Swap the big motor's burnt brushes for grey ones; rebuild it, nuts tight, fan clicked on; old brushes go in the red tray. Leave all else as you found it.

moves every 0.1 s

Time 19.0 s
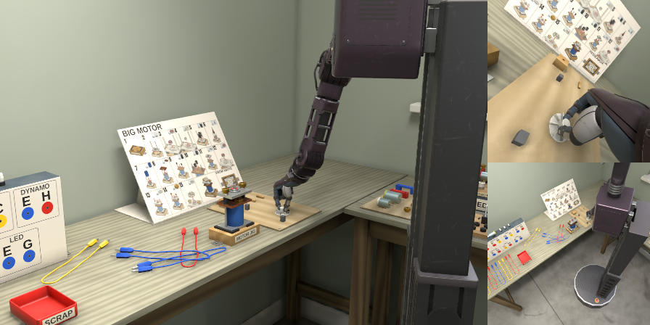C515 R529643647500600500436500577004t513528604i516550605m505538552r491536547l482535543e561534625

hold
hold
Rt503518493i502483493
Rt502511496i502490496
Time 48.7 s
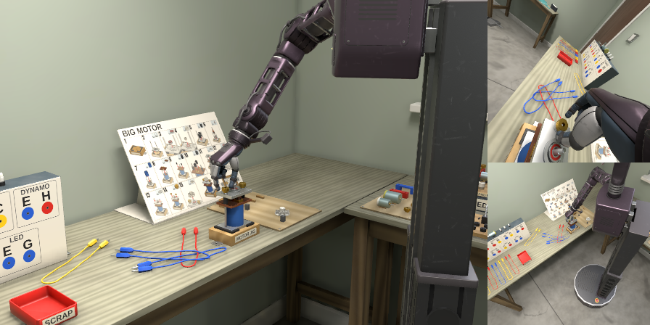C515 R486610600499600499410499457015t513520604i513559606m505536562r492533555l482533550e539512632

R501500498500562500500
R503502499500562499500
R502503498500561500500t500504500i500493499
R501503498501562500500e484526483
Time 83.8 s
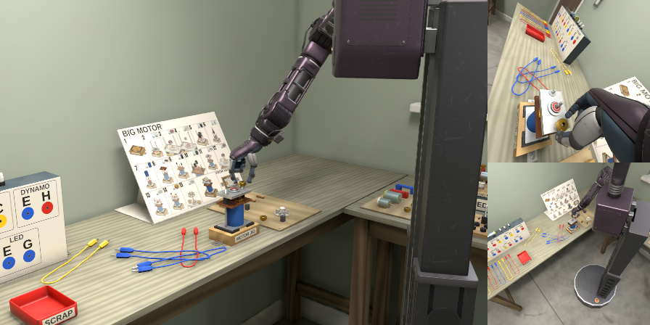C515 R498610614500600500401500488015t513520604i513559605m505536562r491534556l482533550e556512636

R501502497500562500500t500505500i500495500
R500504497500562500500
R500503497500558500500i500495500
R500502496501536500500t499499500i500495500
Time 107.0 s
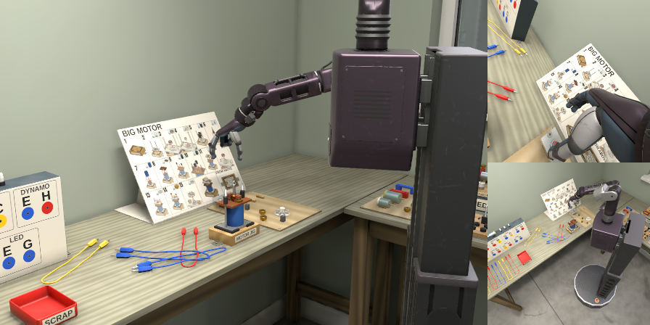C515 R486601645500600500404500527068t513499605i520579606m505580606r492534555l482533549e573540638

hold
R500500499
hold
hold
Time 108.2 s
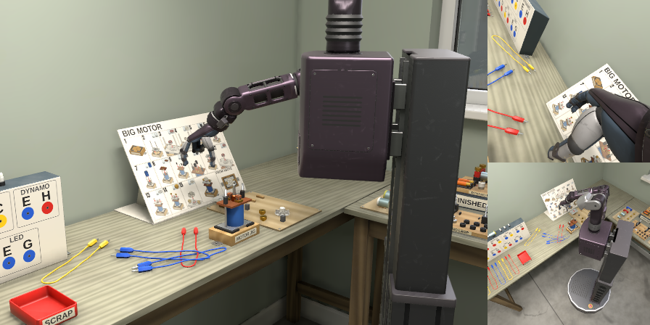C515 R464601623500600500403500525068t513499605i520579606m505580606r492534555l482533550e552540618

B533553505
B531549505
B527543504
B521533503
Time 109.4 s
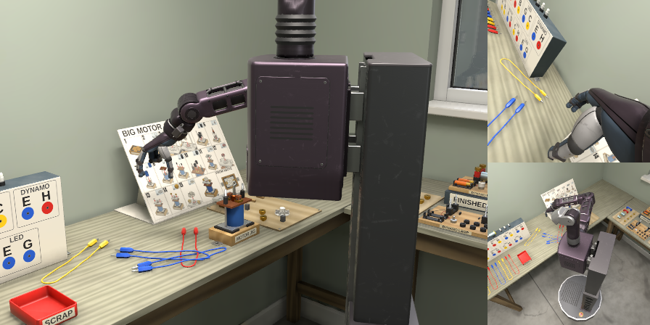C515 R441601599500600500403500524068t513499605i520579606m505580606r492534555l482533550e528540595

hold
hold
Ri500501500
Rt500499500i499503500m499492498
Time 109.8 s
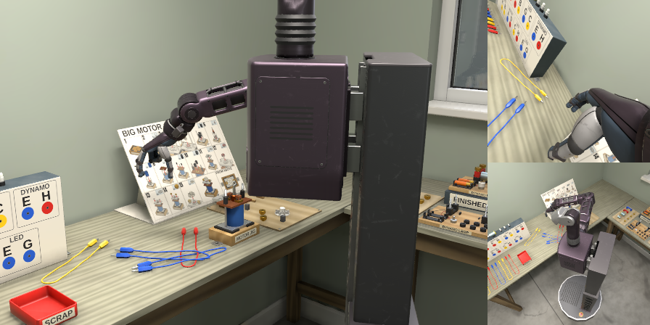C515 R441601599500600500403500524068t513499605i520579606m505580606r492534555l482533550e528540595

Rt500495500i496506500m499473489
Rt500492499i494507498m499463474
Rt500493499i494506498m500469466
Ri498504499m500484471
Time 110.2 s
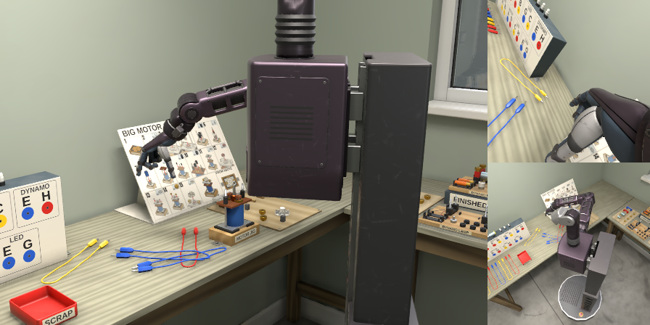C515 R441601599500600500403500524061t513491604i514588604m504539574r492534555l482533550e528540595

Rt500498499i498502499m500495487
Rm501498494
Rt500499500m501500496
Ri500502499
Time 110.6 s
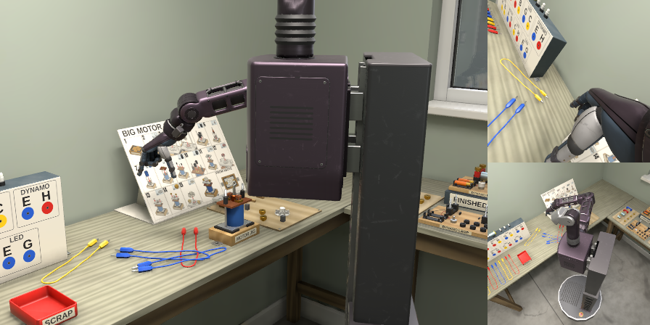C515 R441601599500600500403500524060t513489603i512586605m505536563r492534555l482533550e528540595

R504500499500497500500t500516502i500489501
R514500501500491500500i500488500
R523501502500485500500t500514501i500490500
R529501504500481500500t500509499i500491499e505459496
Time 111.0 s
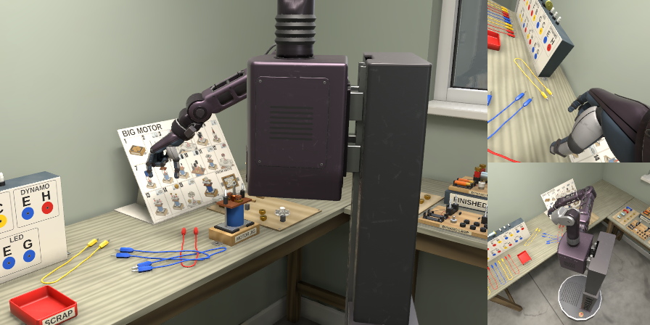C515 R447601600500600500400500508037t513506605i513573605m505537562r492534555l482533550e528527594

R532503507500479500500t500509499i500488500e514481496
R534504508500478500500t500511500i500488500e522499497
R537505508500475500500t500511500i500489500e522508498
R540507506499473499500t500509500i500495500
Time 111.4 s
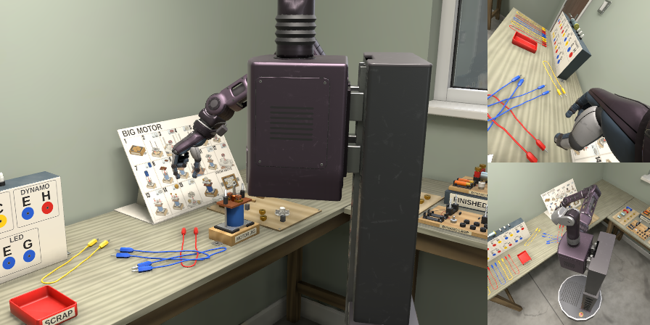C515 R460603603500600501402500481020t513517605i513560605m505537562r492534555l482533550e535523593

R544508506499470499500t500500499i500497500
R546508507500468500500t500505499i501491498m500500499r500500499
R545508508500468500500t500501500i500497500m499500500r500500501
R542508507500471500500t501507499i501494498m500500499r500500499l500500499
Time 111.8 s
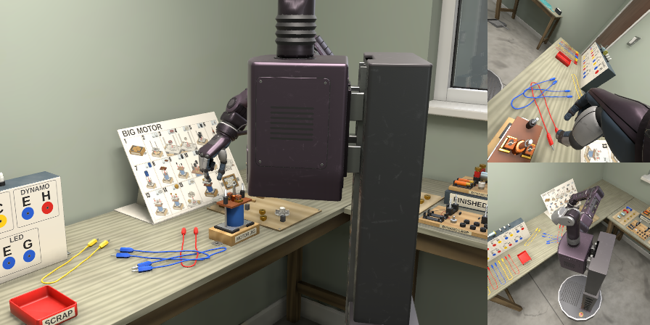C515 R480607607499600500422500438011t513522604i513553605m505537562r492534555l482533550e541525592

R533508505500477499500t500501500i500501500m500500501r500500501l501500500
R522506503500485499500i499504501
R511503501500492499500t499498501l500500501
R503501500
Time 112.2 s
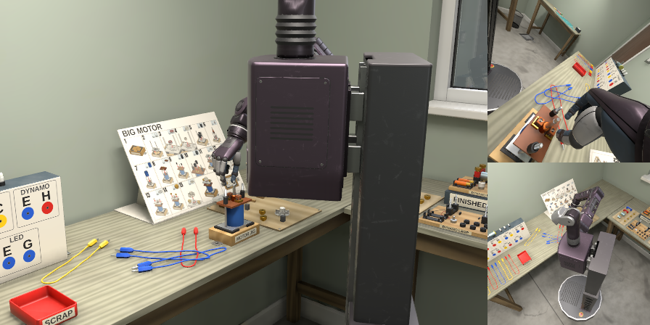C515 R489609609499600500435500424012t513522604i513556606m505537563r492534556l482533550e541526592

R500500499
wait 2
R500505500
R502513501
R502517501
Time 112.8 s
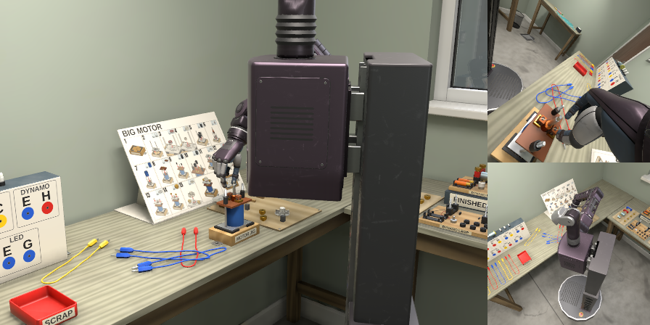C515 R489611609500600500435500424012t512522605i512557606m505537563r492534556l482533550e540527592

R501516500t500502500i500498500
R500512499t500506500i500494500
R500510499t500506500
R500506499t500505500i501493500
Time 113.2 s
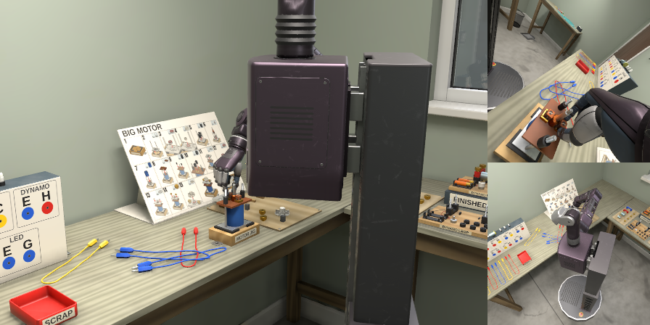C515 R489616609500600500435500424007t512525605i513553606m505537563r492534556l482533550e538530593

Rt500505500i501494500
Rt500502500
Rt501505498i501494497m500500499r500500499
Rt501510497i501490496m500500497r500500497l500500498
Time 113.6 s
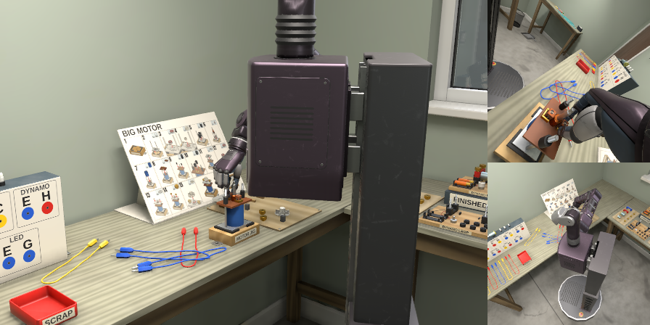C515 R489617609500600500435500424003t512528605i513549606m505537563r492534556l482533550e538530593

Rt501513495i502488495l501500498
Rm500500497r500500497
Rt501513496i502488496m500500497l501500498
R499494499r500500498
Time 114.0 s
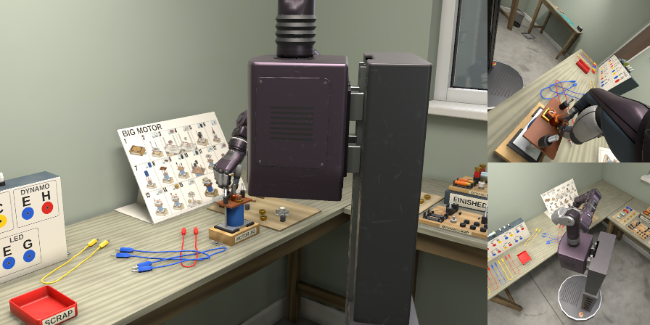C515 R490618609500600500435500424001t512529604i513549605m505537559r492534552l483533548e538531593

R500490499t502512496m500500497r500500498l500500498
R500487499
R499487499i502487495m500500497r500500498l500500498
R499487499
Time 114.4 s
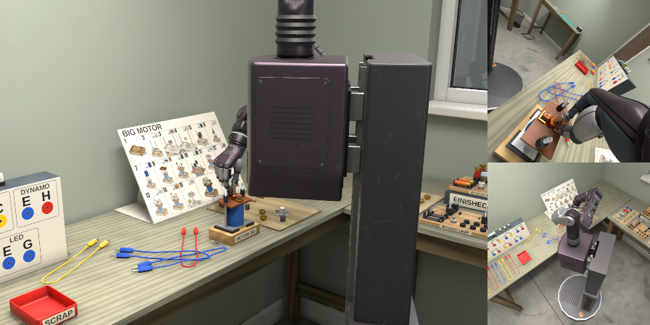C515 R490613609500600500435500424001t513529604i513549606m505537556r492534550l482533546e539528593

R498488497m500500498r500500498l500501498
R494486493
R488486487
R478488475m500501499r500501499l500501499
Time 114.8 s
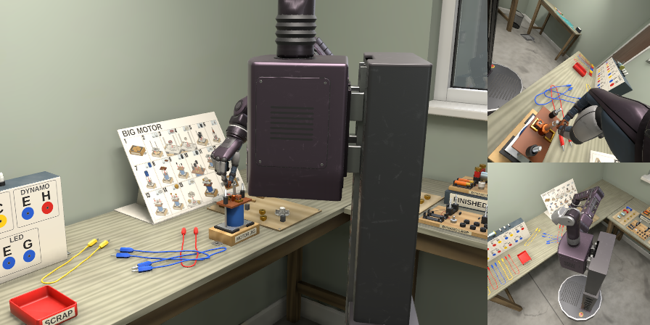C515 R487608607500600500435500424002t513529604i513549605m505537554r492534548l482534544e541525592

R469490466
R463493459
R461496458
R460498456r499501499
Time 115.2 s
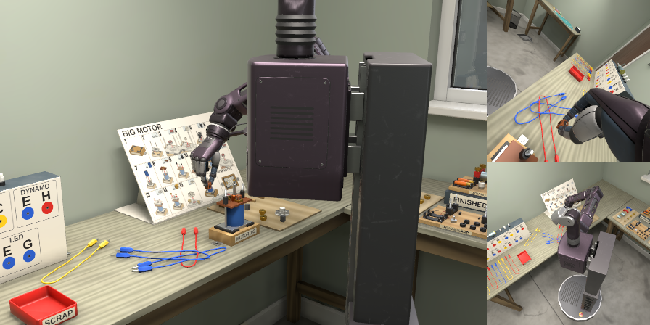C515 R473605592500600500435500424002t513529604i513549605m505538553r492534548l482535543e539526593

R460499456
R461501457
R461502457
R460503456499501500500
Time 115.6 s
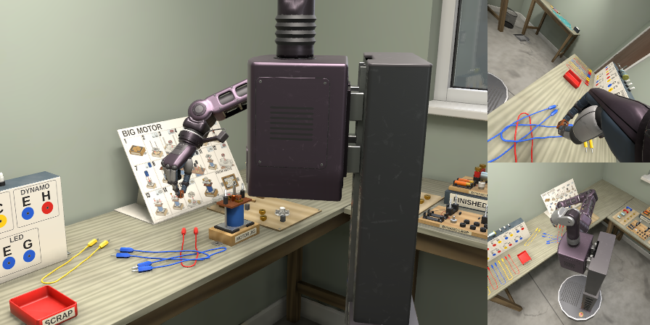C515 R457605575500600500435500424002t513529604i513549605m505538553r491535547l482535543e530535595

R460503456500503500500
R461504457500506500500
R461505457500509500500
R461507457500511501500
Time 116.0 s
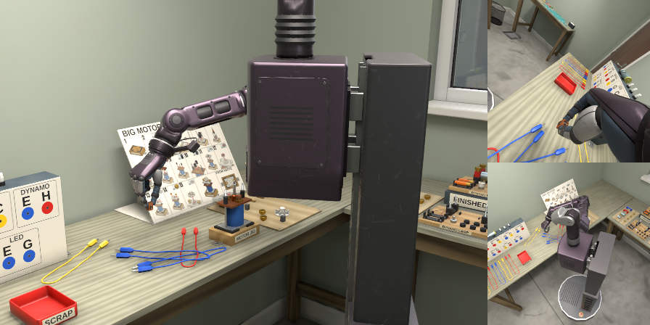C515 R440607557501600500429500429002t513529604i513549605m505538553r491535547l482535543e516549594

R461508457500512501500
R461509456500514500500
R461509456500516500500
R462511457500518500500
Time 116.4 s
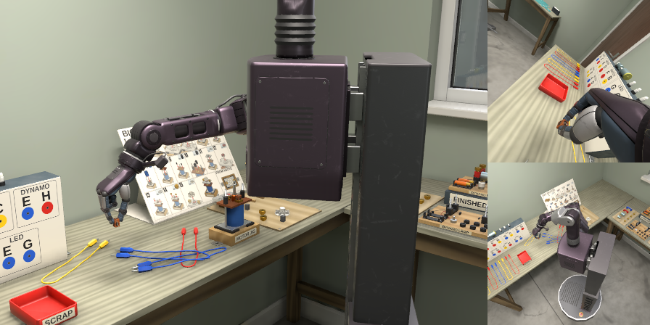C515 R424611539501600500417500444002t513529604i513548605m505538553r491535547l482535543e499562587

R462513458501519501500
R463515459501520501500
R463517459500521500500
R464521459500522500500e464524455
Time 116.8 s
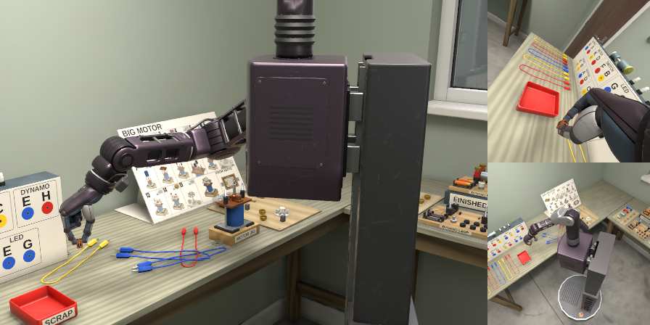C515 R408617522500600499405500468002t513529604i513548605m505538553r491535547l482535543e482574572

R466525462501521500500
R470529466501520500500
R476532473501517500500
R486530482501511501500
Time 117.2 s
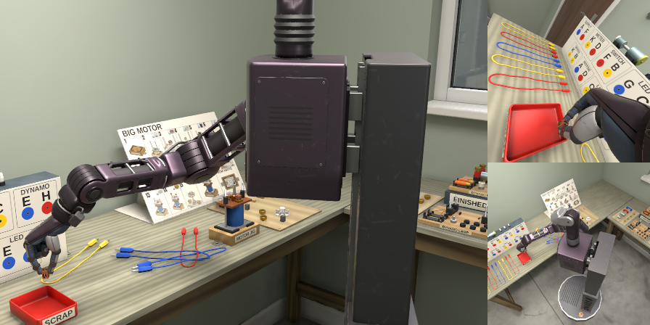C515 R395628508501600500400501495002t513529604i513548605m505538553r491535547l482535543e471582552

R494525492500506501500
R499515498500503500500
hold
hold
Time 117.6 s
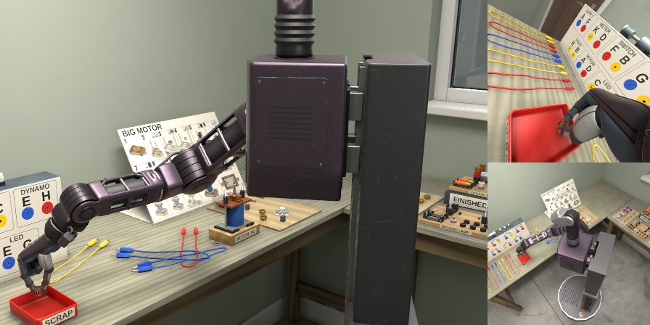C515 R393634506500600500400500501002t513529604i513548605m505538553r491535547l482535543e470584547

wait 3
R501500500
hold
hold
R501501499
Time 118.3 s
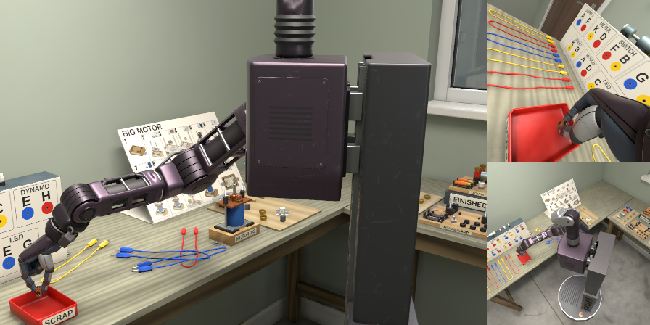C515 R393634506500600500400500501002t513529604i513548605m505538553r491535547l482535543e470585547

R501507499
R501514499
R501517499
R501515499
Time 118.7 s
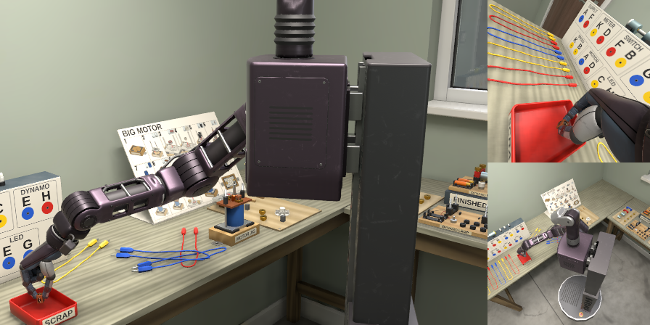C515 R393638506501600500400501501002t513529604i513548605m505538553r491535547l482535543e471586546

R501511499
R501508499
hold
hold
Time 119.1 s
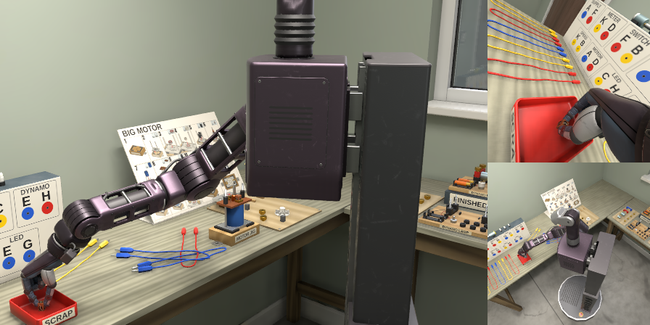C515 R393643507501600500400501501002t513529604i513548605m505538553r491535547l482535543e471587545

hold
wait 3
R500499498
hold
hold
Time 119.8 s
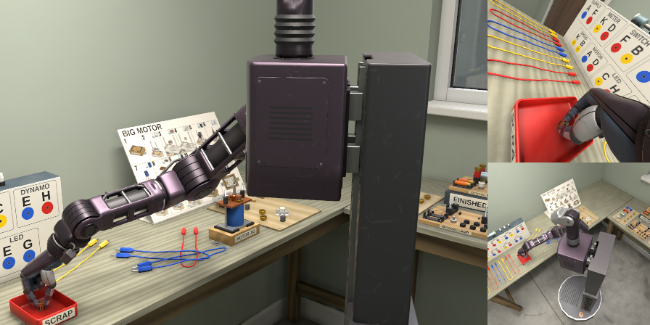C515 R393643506500600500400500501002t513529604i513548605m505538553r491535547l482535543e471587545

hold
Rt501506498i501494498
R501498499t500501500i500499500
Rt500498500i500502500
R500497500t500496500i499504500
R500491500t500493500i499507500m500500502r500500501l500500501
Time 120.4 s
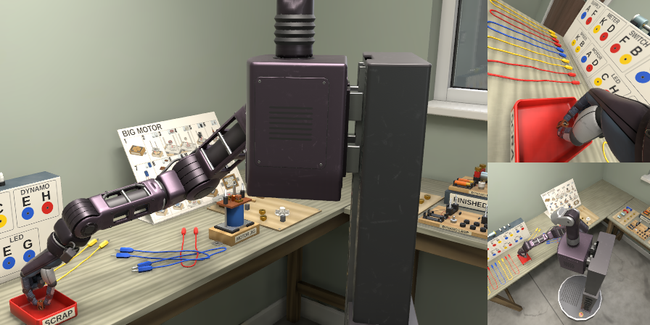C515 R393642506500600500400500501007t513526605i513552606m505538553r491535547l482535543e471587545

R502483500t500495500m500499505r500499505l500500503
R505474502m500499504r500499504l500499503
R509467507m500498504l501498504e502489521
R517462516m500499503r500500502l500499503
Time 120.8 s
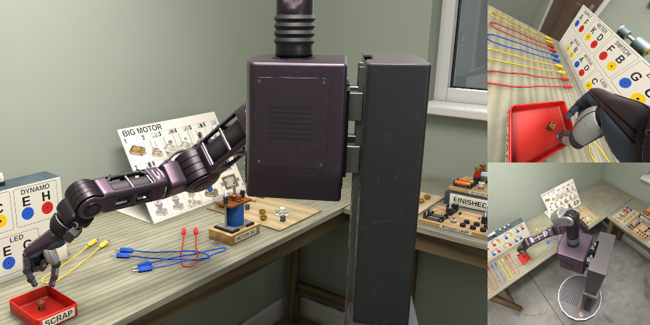C515 R396631509500600500400500501013t512522605i512557606m506536558r491534551l482533547e472584550

R526462524m500499503l500500501
R533465530m500500502r500500502l500500501
R537470533t500501500m500500502r500500502l500500501
R539475535
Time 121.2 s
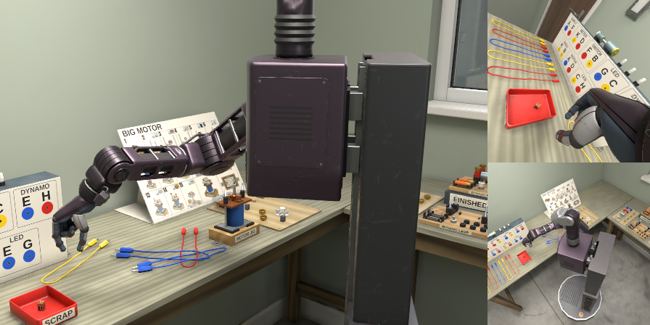C515 R409617521500600500400500501012t512522605i512557606m506536561r491534554l481533549e480579566

R539478537m500501501r500500502l501500501
R540481538
R541483538e543471538
R541486538501499500500l500499501
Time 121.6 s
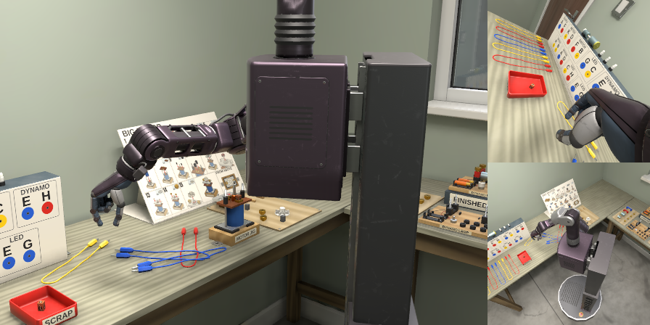C515 R425609537500600500400500501012t513522605i512557606m506536562r491534555l482533549e497571581

R541487539501498500500
R542488539502497499500
R542489539503495499500
R542491538504492500500
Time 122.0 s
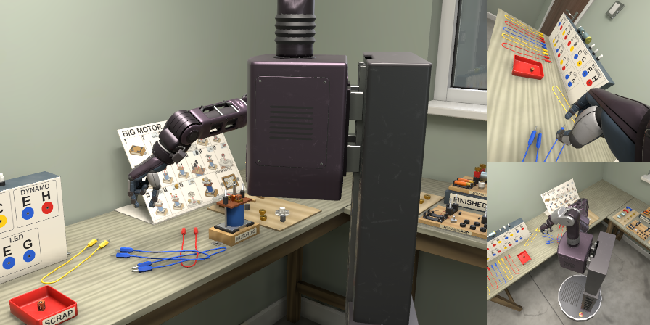C515 R443605554500600503400500495012t513522605i512557606m506536562r491534555l482532550e517553593

R541492538504490500500
R541494538506488500500
R541494539507486501500
R542496538508485501500
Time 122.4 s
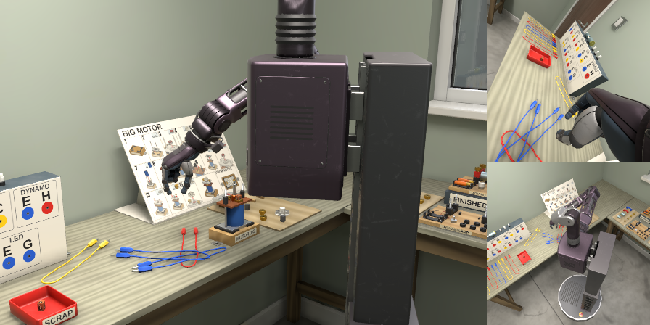C515 R460602570497599512403500477012t513522605i512557606m506536562r491534555l482532550e534526594

R542497539508484502500
R541499538508482503500
R542500539509480504500
R542502538510478505500
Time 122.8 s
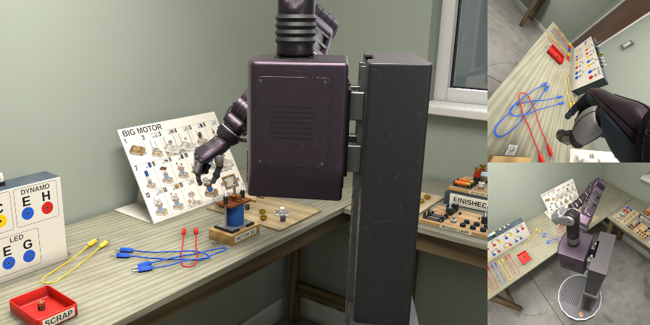C515 R477602587487597522412500452012t513522605i512557606m506536562r491534555l482532550e541507587

R542505537509478505500
R540508536508478506500e505499498
R536512532508479506500e502510503
R526515523506484505500
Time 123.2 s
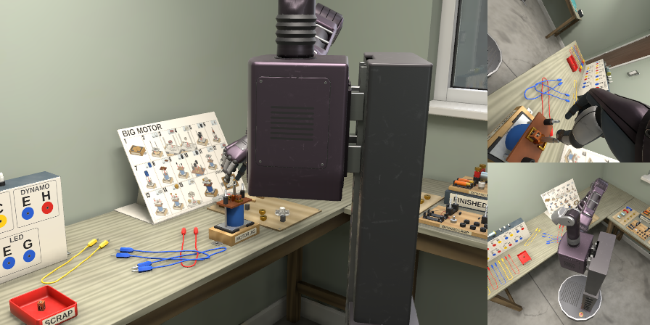C515 R493605602471592528431500428012t513522605i512557606m506536562r491534555l482532550e544506586

R515515513503490503500
R506510505
R501503500501499500500
hold
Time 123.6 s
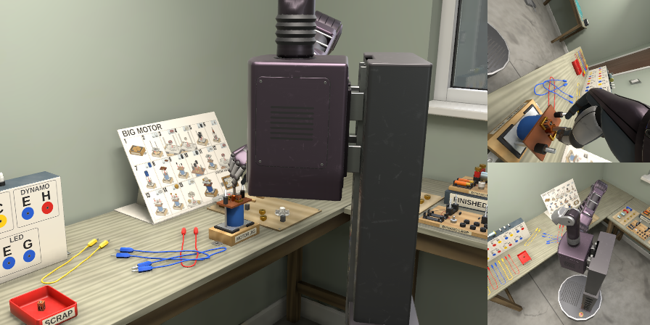C515 R496609604468591527435500424012t513522605i512557606m506536562r491534555l482532550e544510587

hold
R499500499
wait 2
R498500500
hold
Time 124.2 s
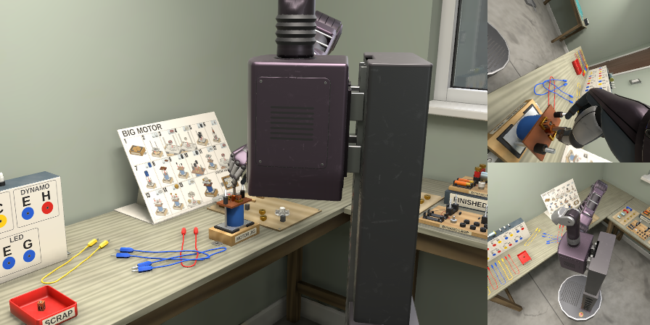C515 R496609604468591527435500424012t513522605i512557606m506536562r491534555l482532550e544510587

hold
R499500499
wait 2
R499508499
R499515499500499500500
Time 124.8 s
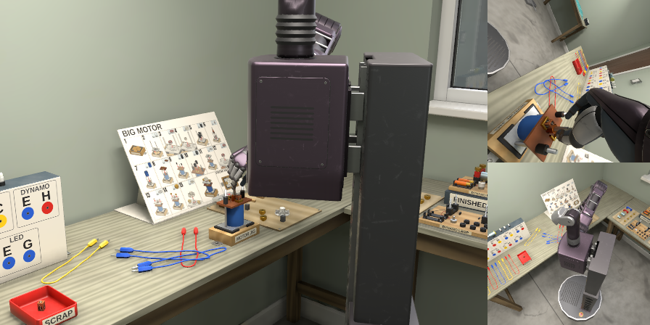C515 R495611604468591527435500424012t513522605i512557606m506536562r491534555l482532550e544511588

R499517499
R500515499t500505500i501492500
R499512498
R499509499t500505500i501492499
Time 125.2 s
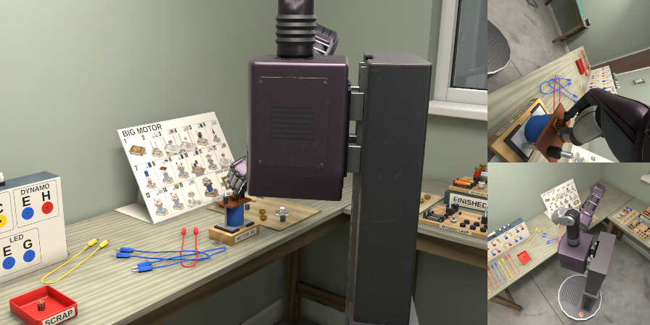C515 R495616604468591527436500423006t513526605i513551606m506537562r491534555l482532550e543517590

Rt500505500i501492499
R500501499t500503500i500496500
Rt501504498i501494498
Rt501509497i502490496m500500498r500500498l501501498
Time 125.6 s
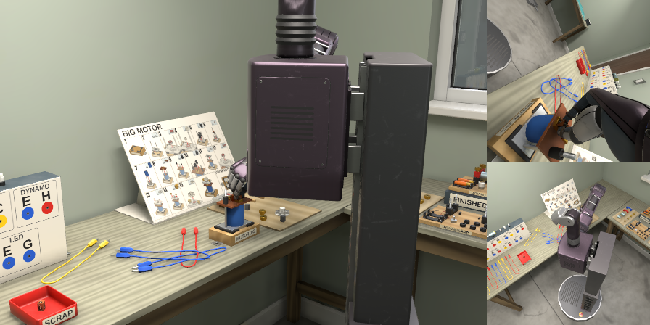C515 R495618604468591527436500423003t513527605i513548606m506537562r491534555l482533550e543518590

Rt501512495i502487494m500500497
Rt501512496i502488495r500500497l501500498
Rm500500497l500500498
Rr500500498
Rm500500497r500500498l500500498
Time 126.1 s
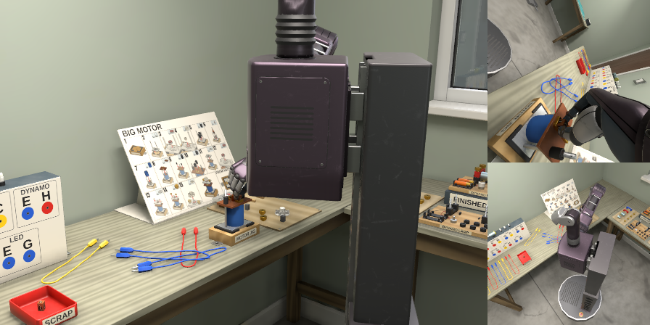C515 R495618604468591527436500423002t513528604i513548605m506537558r492534552l482533547e543518590

R500499499
Rm500500497r500500498l500501498
R500499499
Rm500500498r500501498l500501498
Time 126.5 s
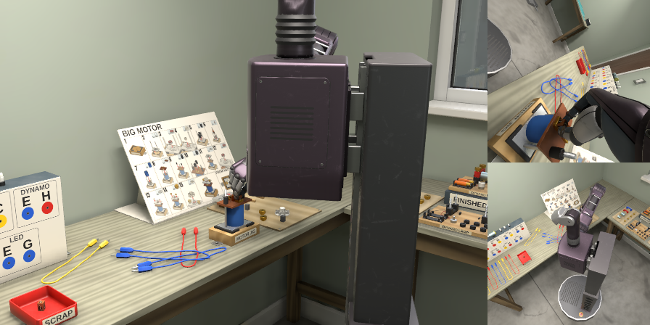C515 R495618604468591527436500423002t513528604i513548605m506537554r492534550l482534545e543518590

hold
hold
R500495499m500501499r500501498l500501499
R500490499
R500487499
